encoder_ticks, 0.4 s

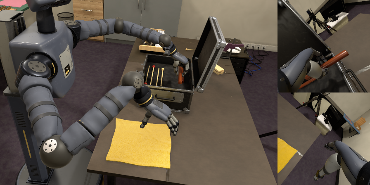R joints 64 58 -46 115 -122 89 -136, 543 -278 979, 0 0 -100, 100 0 0, 96, tips 15 -12 123, 21 106 124, 4 106 125, -13 107 122, -28 104 102. L joints 81 52 -85 81 64 -52 34, 682 319 878, 6 0 -100, -100 5 -6, 16, tips 15 -31 124, 24 -62 125, 7 -63 125, -10 -42 56, -22 -42 51. Torso joints 615. Base. Camera 477 -980 1608, -2 82 -57, 100 7 6
2772,2709,1529,3353,664,3065,504,96,15,-12,123,21,106,124,4,106,125,-13,107,122,-28,104,102,2972,2640,1081,2971,2771,1459,2434,16,15,-31,124,24,-62,125,7,-63,125,-10,-42,56,-22,-42,51,615,0,0,2048

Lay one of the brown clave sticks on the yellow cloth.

2774,2708,1529,3353,665,3068,503,96,15,-12,123,21,106,124,4,106,125,-13,107,122,-28,104,102,2971,2574,1054,3082,2657,1387,2633,2,17,-50,118,23,-53,122,6,-53,121,-11,-42,57,-22,-42,51,613,0,0,2048
